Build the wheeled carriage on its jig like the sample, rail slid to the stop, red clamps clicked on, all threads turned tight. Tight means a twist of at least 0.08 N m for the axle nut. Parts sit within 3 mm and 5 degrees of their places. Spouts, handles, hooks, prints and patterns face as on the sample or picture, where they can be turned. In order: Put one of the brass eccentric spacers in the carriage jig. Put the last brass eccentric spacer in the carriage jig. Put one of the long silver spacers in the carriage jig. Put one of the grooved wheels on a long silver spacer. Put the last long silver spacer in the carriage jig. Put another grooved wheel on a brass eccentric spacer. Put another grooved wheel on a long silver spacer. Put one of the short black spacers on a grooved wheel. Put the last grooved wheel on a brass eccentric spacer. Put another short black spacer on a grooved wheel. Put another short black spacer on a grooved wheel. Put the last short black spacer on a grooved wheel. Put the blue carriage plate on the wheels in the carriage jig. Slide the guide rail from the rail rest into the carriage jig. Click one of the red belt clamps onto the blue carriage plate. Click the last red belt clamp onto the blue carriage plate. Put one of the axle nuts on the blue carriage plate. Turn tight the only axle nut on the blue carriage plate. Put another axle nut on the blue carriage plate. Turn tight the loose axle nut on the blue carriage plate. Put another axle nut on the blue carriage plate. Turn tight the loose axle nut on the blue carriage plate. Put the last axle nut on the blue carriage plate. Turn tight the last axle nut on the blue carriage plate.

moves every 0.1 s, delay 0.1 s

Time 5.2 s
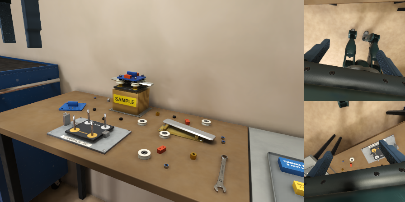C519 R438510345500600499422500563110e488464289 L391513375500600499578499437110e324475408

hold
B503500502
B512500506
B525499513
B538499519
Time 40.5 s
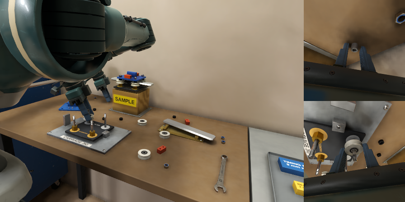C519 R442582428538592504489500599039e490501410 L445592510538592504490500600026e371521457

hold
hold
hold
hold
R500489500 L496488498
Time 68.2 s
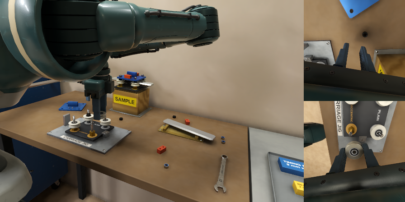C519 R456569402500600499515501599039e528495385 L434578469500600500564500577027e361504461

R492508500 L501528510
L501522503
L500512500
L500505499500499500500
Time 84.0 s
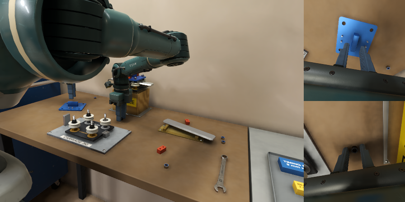C519 R468593450499600499540501591027e515510397 L406581481500600500494500600026e338503456

R500500500500500499474
hold
R500500500500500500500
hold
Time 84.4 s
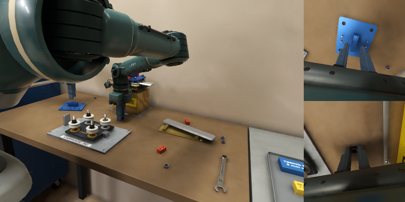C519 R468593450500600499540501591015e515510397 L406581481500600500494500600026e338503456

hold
hold
R500490499
R500479498
R498469493
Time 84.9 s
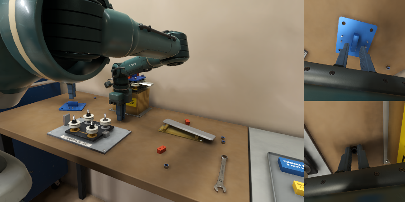C519 R468591450500600499540501591015e515509397 L406581481500600500494500600026e338503456

R496465485
R493467476
R490475467
R488481460e513484489
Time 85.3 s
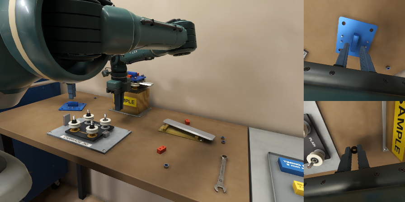C519 R467578444500600500540500591015e520501394 L406581481500600500494500600026e338503456

R488484456e512485489
R489488458
R490493464
R492499475
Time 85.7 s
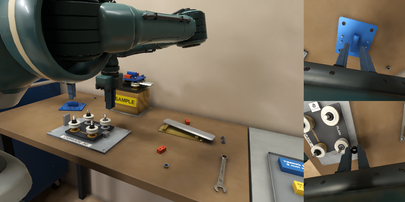C519 R461570427500600500540500591015e524496389 L406581481500600500494500600026e338504456

R496506486
R498507494
hold
hold
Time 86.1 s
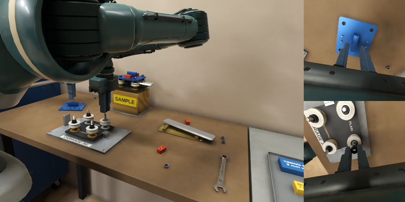C519 R459571420500600500541500591015e525496389 L406581481500600500494500600026e338503456

hold
R501501500
R501503500
R500505501
R500505501
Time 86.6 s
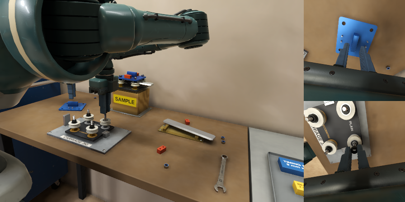C519 R459572419500600499540501591015e525496389 L406581481500600500494500600026e338503456

R500506500
R500506500
R500506500
R500505500
